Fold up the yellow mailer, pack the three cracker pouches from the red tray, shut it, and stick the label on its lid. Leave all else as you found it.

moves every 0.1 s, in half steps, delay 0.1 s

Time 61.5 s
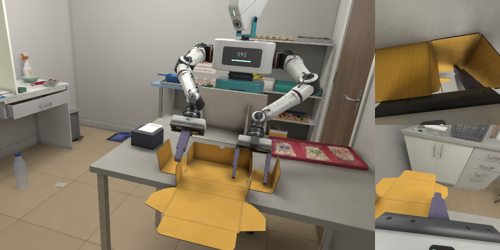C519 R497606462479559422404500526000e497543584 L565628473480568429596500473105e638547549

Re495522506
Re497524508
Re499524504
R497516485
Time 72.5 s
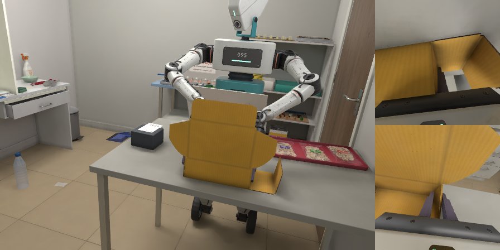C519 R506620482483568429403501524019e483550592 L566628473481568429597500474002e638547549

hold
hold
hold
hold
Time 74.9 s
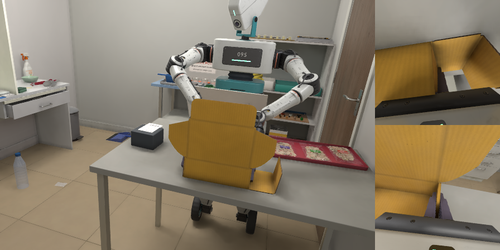C519 R505623482481567428403500525009e487542588 L566628473481568429597500475002e638547549

R493556502
R494556501
R493552499
R492548497493500502507
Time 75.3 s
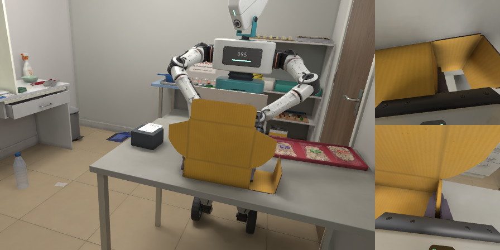C519 R505626483482571432403499525010e489543587 L566628473481568429597500475002e638547549

R492546497
hold
R492546497
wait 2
R492546497490502500500 L499508494501500498500
hold
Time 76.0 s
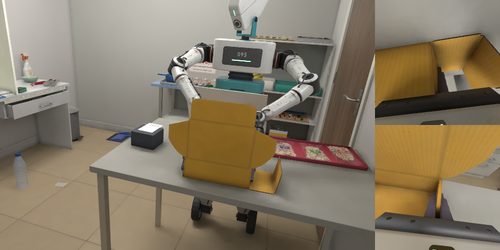C519 R505626483482571432403499525010e489543587 L566628473481568429597500475002e638547549

hold
hold
L498506496
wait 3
L498506496
hold
hold
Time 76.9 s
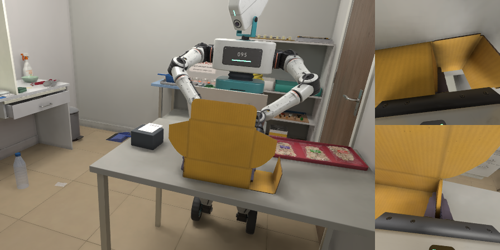C519 R505626482482571432403498524010e489543587 L566628473482568429597500475002e638547549

hold
L498506496500500500540
R493548499 L498512499503500500540
R493550499 L499520502503502500540
L500524503503504500540
R493552499 L500524503503504500540
R493554499 L502526501503502500540
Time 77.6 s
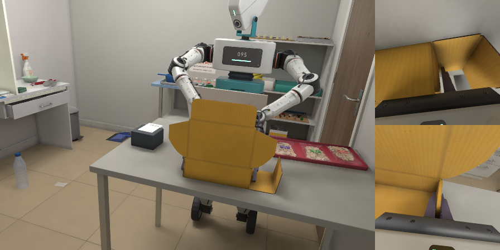C519 R505626482481571432403497524010e489543587 L566628474482568429597500475043e638547549

R493556499 L500526500502502501540
R494558501 L500524500501502498540
L500524500501502498540
R493560502 L500524500501502498540
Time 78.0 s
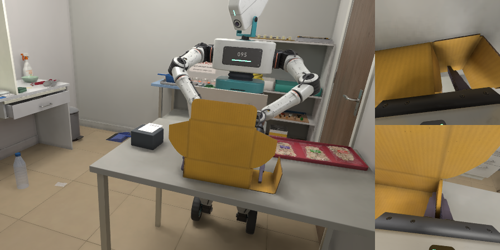C519 R505626482482570431403497523010e489543587 L566628474481568429597500475083e638547549

L500524500503502500540
L501524498503502500540
L501524498501500498529
R493562502
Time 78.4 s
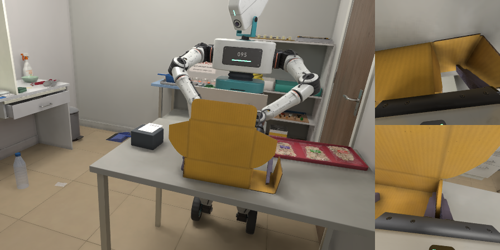C519 R505626482482570431403497523010e489543587 L566628474481568429597500475123e638547549

hold
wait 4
L501522498
hold
L502514501503502500500
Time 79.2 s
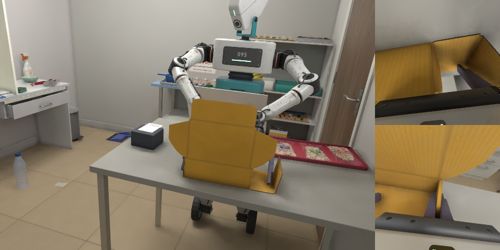C519 R505626482482570431403497523010e489543587 L566628474481568429597500475128e638547549

L503502502
R492564504492506497507 L503484502506500499500
L503460502507500498500
L503448502507500498500
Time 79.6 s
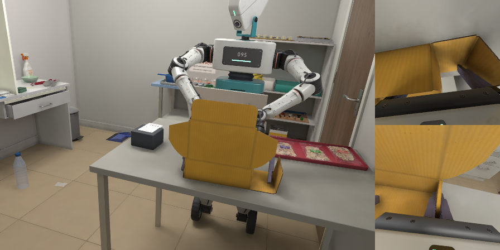C519 R505625481483570430403498522010e489543587 L567625475482570431597500475128e641543548

L503450502508500499500
R493568512495508496500 L503452502510500497500
L502452504510500497500
L507450498513500500500
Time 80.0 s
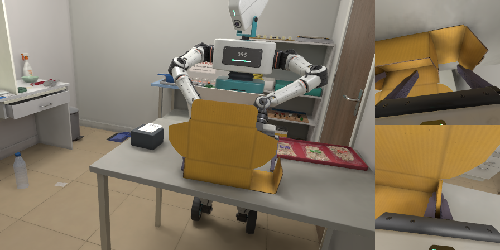C519 R505625481483570430403498522010e490543587 L568613477483574435597500475128e644535547

L514448485522500504500
L524458473527500511500
L535478461529502515500
L550502455528504519500
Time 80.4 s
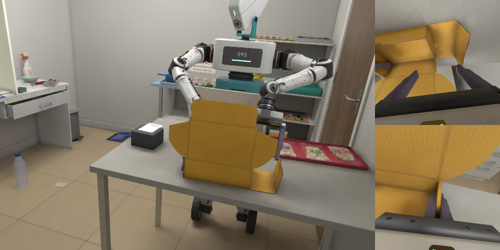C519 R505625481483570430403498522010e490543587 L571602475480581446597507475128e648530547

L558520454522504520500
R493566512 L533548467515502514500
L486576489e474536498
L465590503e464536497
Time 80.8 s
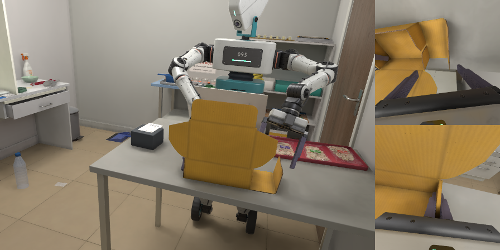C519 R505625481483570430403498522010e489543587 L581607467467586461594525476128e650537548

L479586501e472538501
R492564514 L491576498e478536503
L491566498e479532504
L488548499
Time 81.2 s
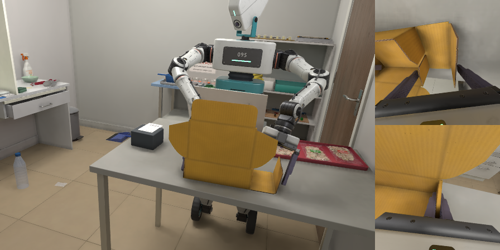C519 R505625481483570430403498522010e489543587 L577624468467586460594524476128e644544548

L484528501
L475528503
R495568514 L461526508
L454516510
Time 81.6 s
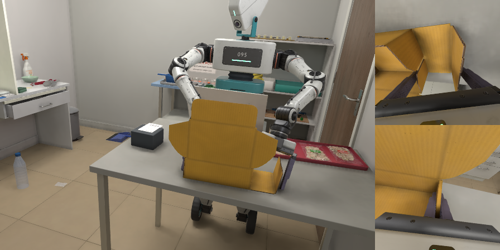C519 R505625481482570430403498522010e490543587 L577626467471586459595521477128e642544548

L452504513
R495570514 L463484509
L463460509504504511500
L450448512
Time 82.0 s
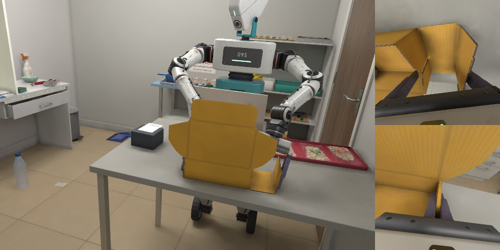C519 R505625481482570430403498522010e489543587 L573625468472587459595520477128e640544548

R496568512 L439452516
L461468511504504511500
L506494502506504515500e534496501
L536526493507502513500
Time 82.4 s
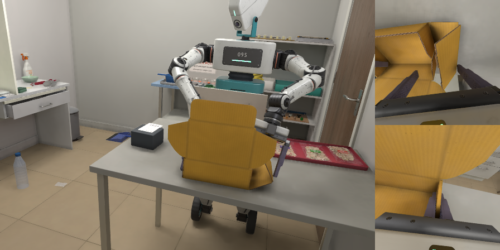C519 R504625481482570431403498523010e489543587 L569613469470586459595522476128e641538547

L540544488
L522556492
R497566513 L505560494
L484546498502500501500
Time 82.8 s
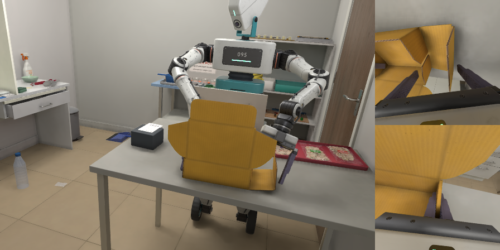C519 R504625481482570431403498523010e489543587 L575622468464585461593528475128e645545549

L461522505502500504500
L448494508505500514500
R500568513 L446462511508502529496
L457438507509502537500
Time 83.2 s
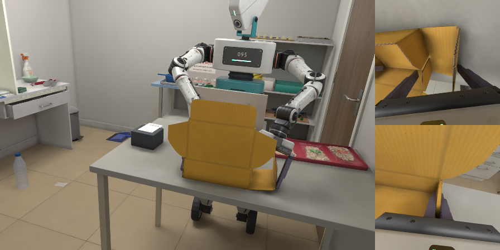C519 R504625481482570431403498523010e489543587 L571623469461584462592532477128e645545549

L451434510509502540481e533498503
L461446508511502539500
L466458504511502539482
L480478500509500535500
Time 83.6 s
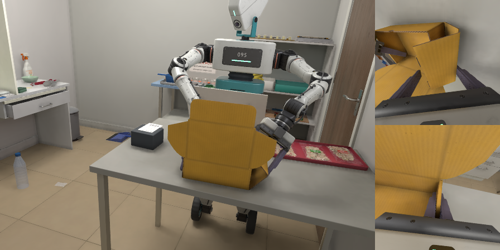C519 R504625481482570431403497523010e489543587 L563609471439572468579558480100e651547550

L486494499506500528500
L491504495505500516500
hold
hold
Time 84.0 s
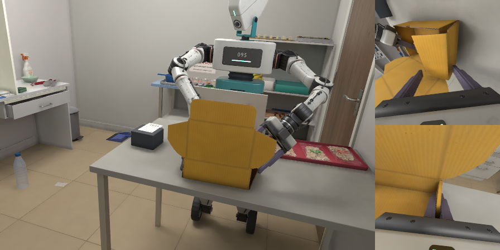C519 R504625481482570431403497523010e489543587 L561607472428563470569571482098e652552552

L497508498500502500476
hold
hold
hold
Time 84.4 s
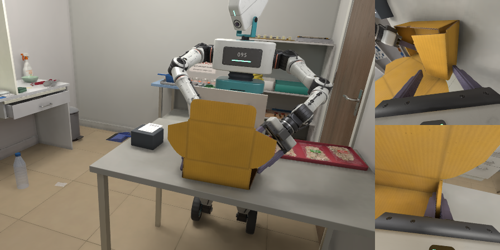C519 R504625481482570431403497523010e489543587 L561607472427562471568571481087e652552552

L496504495502498501478
L496508495501498496500
L495512496497500490497
L495516496493500482500
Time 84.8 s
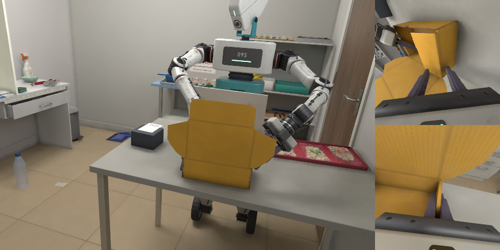C519 R504625481482570431403497523010e489543587 L562608472429564470570569482053e652551551

L496522495490498474500
L496524495488496470500
L494524495487496467497e477458487
L495524494486496469500e470460487
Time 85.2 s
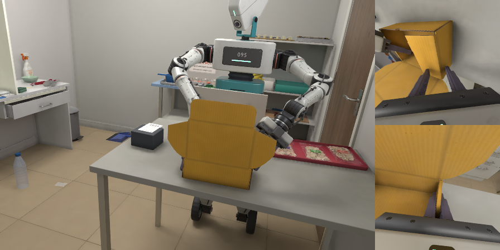C519 R504625481482570431403497523010e489543587 L562611472443573462582553478050e649544549

L495524494485496471495
L495524494484494472500
L494524495484496472490
L495530494481496472490
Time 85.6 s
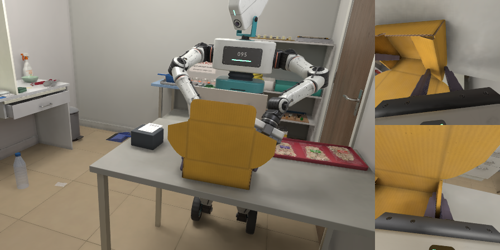C519 R504625481482570431403497523010e489543587 L561614471459578452591533476045e644539547

L491534493481498475490
L496542492480498477490
L498548493478500480497
L503546490481500485500
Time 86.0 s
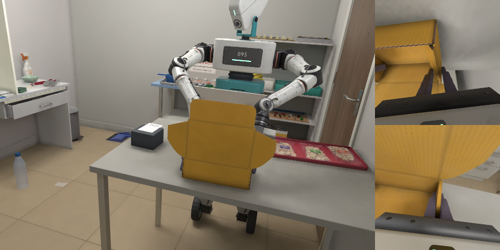C519 R504625481481570431403497523010e490543587 L562618469478574436597507475027e635540547

L511538486489500494500
L515530484497500498490
R500570513 L514522488500500497475
hold
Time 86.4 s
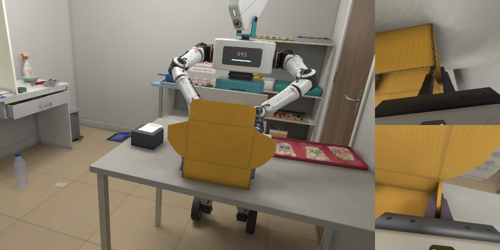C519 R504625481481570431403497523010e490543587 L563622468481568430597501474020e634543548

L501514493503500500500
hold
hold
hold
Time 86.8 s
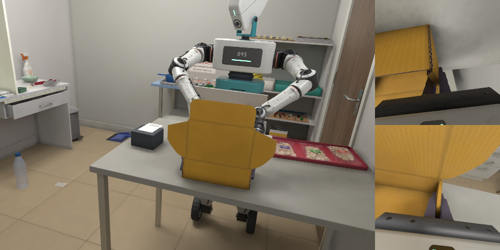C519 R504625481481570431403497523010e490543587 L564622468482568429597500475009e634543548

hold
hold
L501516493503502500507
L501524493
